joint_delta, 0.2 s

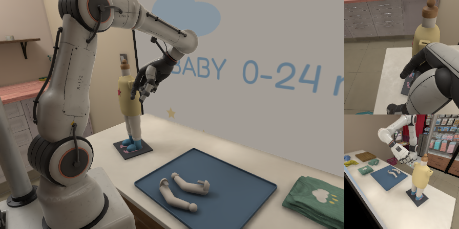R joints -19 17 93 5 111 -99, 401 287 342, -60 -9 -79, 0 99 -12, 44, tips 21 21 176, 22 111 178, 9 61 106, -14 57 94, -30 55 84. Torso joints 567. Base. Camera 40 -557 618, 49 79 -37, 84 -55 -6

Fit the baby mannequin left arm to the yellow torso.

R495554482430560396499t500500500i500500500m500500499r500500500l500500500 B500500500
